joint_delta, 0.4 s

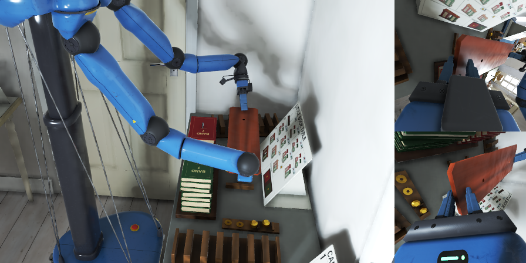R joints 11 31 54 45 -94 -11, 605 -158 224, 1 71 -70, 1 70 71, 29. L joints 23 32 55 40 -94 -20, 611 283 227, 15 -64 -76, 0 -77 64, 33. Torso joints 814. Base. Camera 514 -1353 1209, -6 82 -57, 100 8 2

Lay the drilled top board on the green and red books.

R497502487496510494495 L498501489495511492496 T517 B500500500
